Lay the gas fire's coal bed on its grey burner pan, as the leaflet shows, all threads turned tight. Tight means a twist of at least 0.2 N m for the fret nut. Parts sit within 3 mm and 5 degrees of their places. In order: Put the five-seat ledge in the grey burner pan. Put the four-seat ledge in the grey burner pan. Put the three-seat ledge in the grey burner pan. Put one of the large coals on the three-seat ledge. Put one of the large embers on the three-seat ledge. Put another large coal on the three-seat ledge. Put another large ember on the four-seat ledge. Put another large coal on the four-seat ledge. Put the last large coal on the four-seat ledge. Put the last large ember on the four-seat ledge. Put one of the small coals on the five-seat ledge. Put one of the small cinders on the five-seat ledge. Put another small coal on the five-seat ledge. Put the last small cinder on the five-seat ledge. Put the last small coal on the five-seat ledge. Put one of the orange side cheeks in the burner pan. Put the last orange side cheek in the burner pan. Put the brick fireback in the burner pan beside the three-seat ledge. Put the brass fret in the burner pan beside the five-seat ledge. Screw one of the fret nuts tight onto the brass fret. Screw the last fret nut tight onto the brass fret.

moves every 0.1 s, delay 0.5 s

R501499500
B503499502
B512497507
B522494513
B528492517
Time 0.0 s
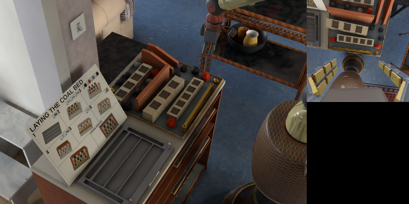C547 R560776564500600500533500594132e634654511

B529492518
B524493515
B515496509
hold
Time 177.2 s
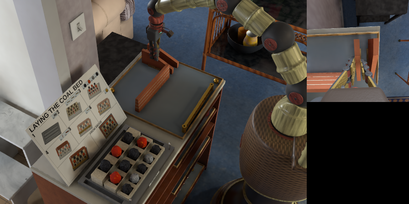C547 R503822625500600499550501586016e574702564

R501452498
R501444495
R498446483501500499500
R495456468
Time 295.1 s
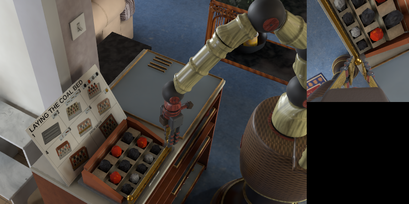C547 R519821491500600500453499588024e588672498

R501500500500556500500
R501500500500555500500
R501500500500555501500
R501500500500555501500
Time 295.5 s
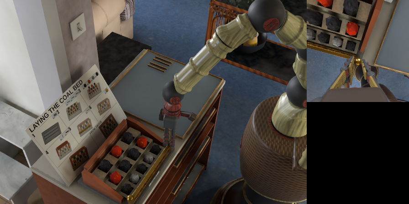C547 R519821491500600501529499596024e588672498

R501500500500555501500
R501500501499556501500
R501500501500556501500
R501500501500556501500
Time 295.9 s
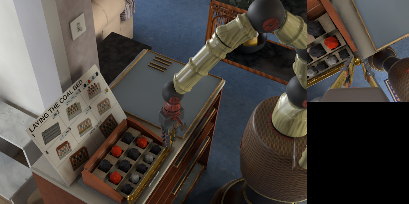C547 R519821491500600501588499548024e587672498

R501500500500555501500
R501500501500555501500
R501500501500552501500
R501500501500534501500
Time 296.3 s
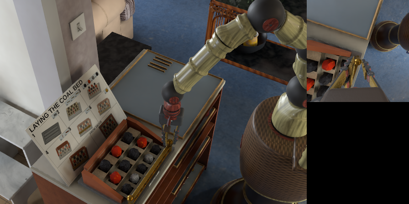C547 R519821491500600500596500473024e587672498

R501499501500514500500
hold
hold
R501500501501500501510
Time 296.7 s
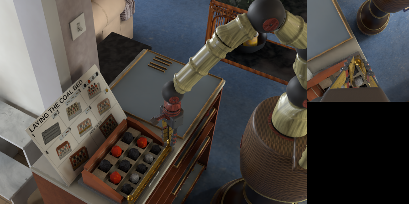C547 R519821491500600500550500413024e587672498

R501500501500500501509
R501500501500500500500
hold
R501498500
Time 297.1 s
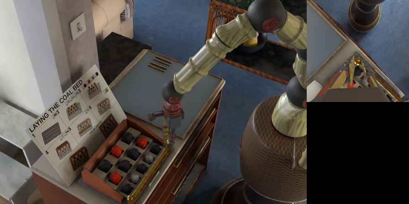C547 R519821491500600500531500405024e587672498

hold
R502497500500497500500
R501498501500477500500
R501498501500456500500
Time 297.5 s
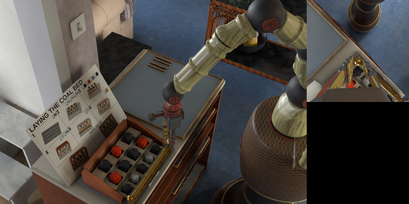C547 R519821491500600500531500405033e587672498

R501499501500444500500
R501499500500442500500
R501498500500441500500
R501498501500441500500
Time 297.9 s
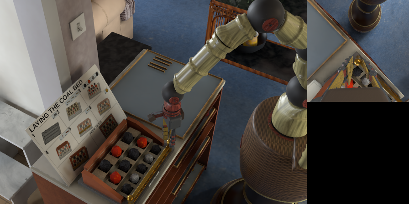C547 R519821491500600500535500406033e587672498

R502498501500441500500
R502499501500441500500
R501498501500441500500
R501498501500442499500
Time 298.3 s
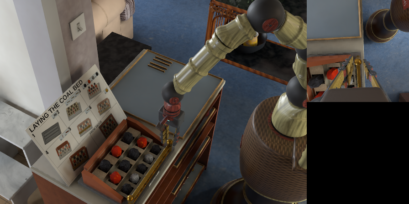C547 R519821491500600500591500458033e587672498

R501498501500442499500
R501499500500441500500
R501499500500441500500
R502498500500441500500
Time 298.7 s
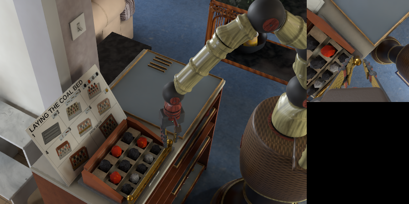C547 R519821491499600501592500539033e588672498

R501498501500441500500
R501498501500442500500
R501498501500442500500
R501498501500441499500
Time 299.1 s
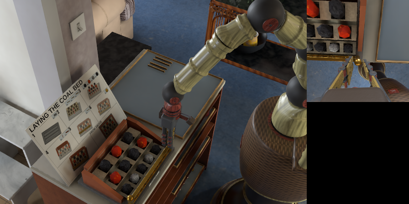C547 R519821491499600500533500594033e588672498

R501498501500441500500
R501499500500441500500
R501499500500442500500
R501498500500442500500
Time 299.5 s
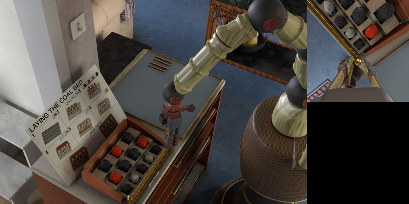C547 R519821491499600500452499588033e588672498

R501498501500441500500
R502498501500441500500
R502499501500441500500
R501498500500442500500
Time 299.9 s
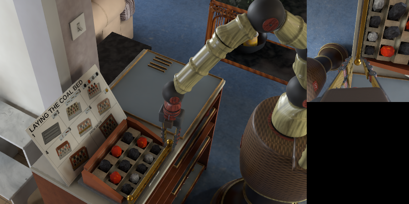C547 R519821491499600500403499524033e588672498

R501498500500442500500
R501499500500445500500
R501502501500464500500
R501505501500485500500
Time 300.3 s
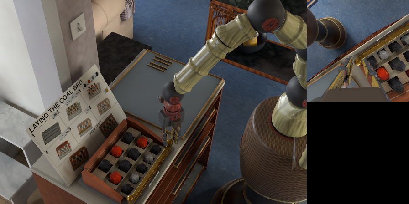C547 R519821491500600500417500444033e587672498

hold
R502501501
hold
hold
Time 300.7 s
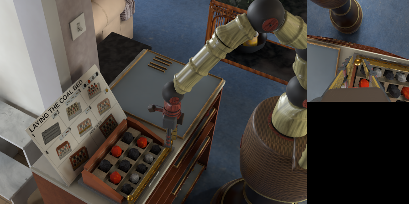C547 R519821491500600500481500402033e587672498

R501498500500501500467
hold
hold
hold
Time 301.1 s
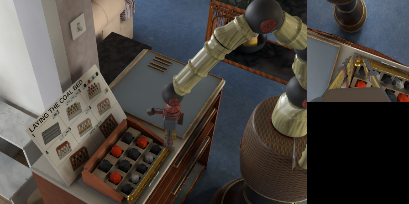C547 R519823491500600500487500401033e586673498

hold
hold
hold
hold
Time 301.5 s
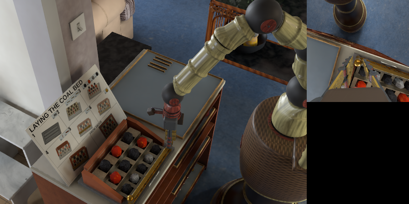C547 R519823491500600500486500401032e586673498

R501498501500503500500
R501498501500523500500
R501498501500544501500
R501498501500556501500
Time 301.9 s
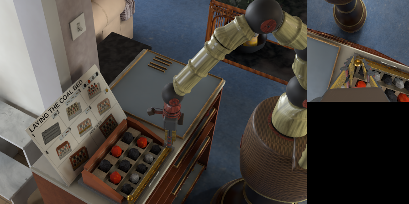C547 R519823491500600500486500401024e586673498

R501498501500559500500
R501498501500559500500
R502498500500559500500
R501498500500559500500
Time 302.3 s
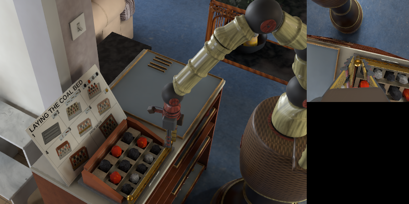C547 R519823491500600500466500406024e586673498

R501498500500559500500
R501498500500559500500
R501498500500559501500
R501498500500559501500
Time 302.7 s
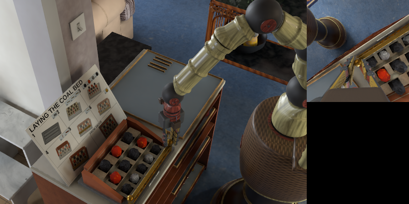C547 R519823491500600500408500462024e586673498

R501498500500558500500
R501498500499558500500
R501498500499559501500
R501498500500559501500
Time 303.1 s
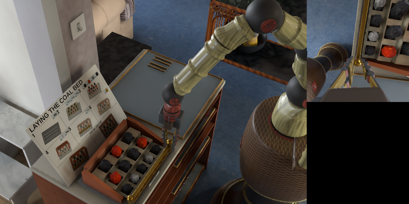C547 R519823491500600500410500543024e586673498

R501498500500559500500
R500498500499559500500
R500498500499559501500
R500498500500559501500
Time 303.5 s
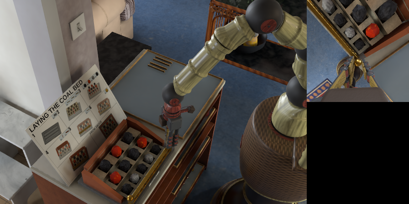C547 R519823491500600500471499596024e586673498

R500498500500559501500
R500498500500559501500
R500498501500559501500
R500498501500559501500
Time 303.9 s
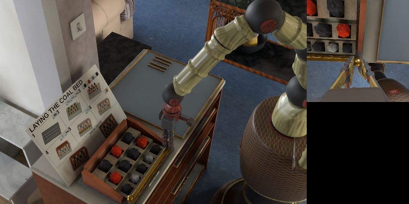C547 R519823491500600500551499586024e586673498

R500498501500559501500
R500498501500559501500
R501498501501559501500
R501498501501559501500
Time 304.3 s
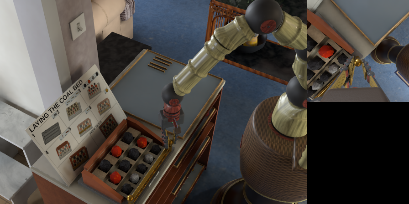C547 R519823491501600500598499519024e586673498

R501498501501555501500
R501498501501535501500
R501498501501514501500
hold
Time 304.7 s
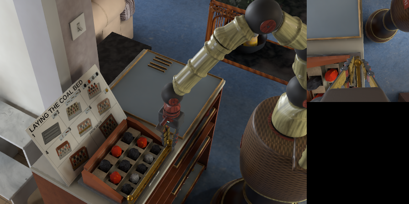C547 R519823491501600500580499440024e586673498

hold
R501498501501500500510
R501498501501500500509
hold
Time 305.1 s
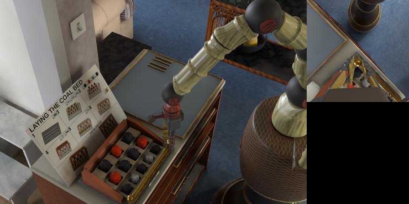C547 R519823491500600499530499405024e586673498

hold
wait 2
R502498500500496501500
R502498500500477501500
R501498501500456500500
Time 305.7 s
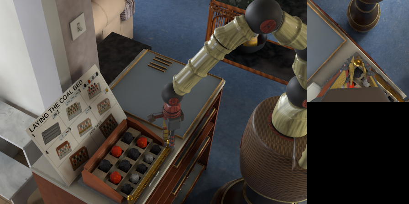C547 R519823491500600499530499404025e586673498

R500498501500444500500
R501498501500441500500
R502499501500441500500
R502498500500441500500
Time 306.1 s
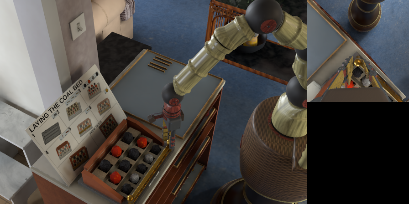C547 R519823491500600500534500406033e586673498

R501498500500441500500
R501498501500441500500
R501499501500442500500
R501499501500442500500
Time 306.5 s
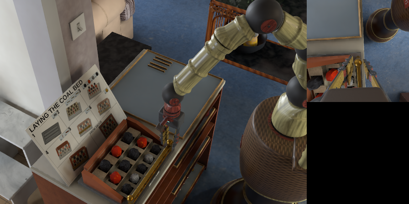C547 R519823491500600500591500458033e587673498

R501498500500441500500
R501498501500441500500
R501498501500441500500
R501498501500441500500
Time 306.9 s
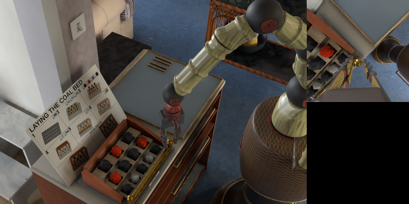C547 R519823491499600500592500539033e587673498

R501498500500441500500
R501498500500442500500
R501499500500442500500
R501499501500441500500
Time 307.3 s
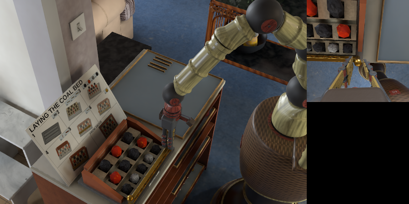C547 R519823491499600500534500594033e587673498

R501499501500441500500
R501498501500441500500
R502498501500441500500
R502498501500441500500
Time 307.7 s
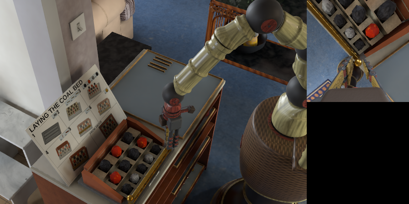C547 R519823491499600500453500588033e587673498

R502498500500442500500
R501498500500442500500
R501499500500441500500
R501499501500441500500
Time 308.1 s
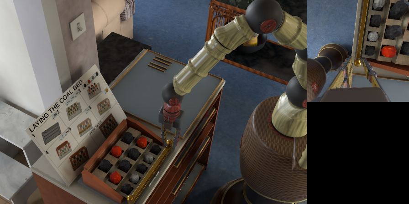C547 R519823491500600500403500524033e586673498

R501498501500441500500
R501498501500445500500
R502498500500464500500
hold
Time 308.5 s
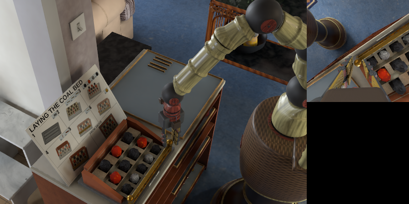C547 R519823491500600500417500445033e586673498

hold
hold
R501498501499500500467
hold
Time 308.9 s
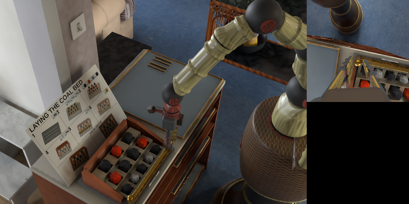C547 R519823491500600500481500402033e586673498

hold
R501499501
hold
hold
hold
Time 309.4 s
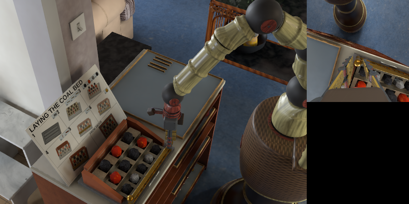C547 R519823491500600500486500401033e586673498

hold
hold
hold
R501498500500513501500
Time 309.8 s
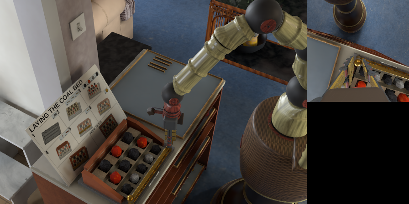C547 R519823491500600500486500401025e586673498

R501498500500535501500
R501498500500552500500
R501498500500557500500
R501498500500558500500
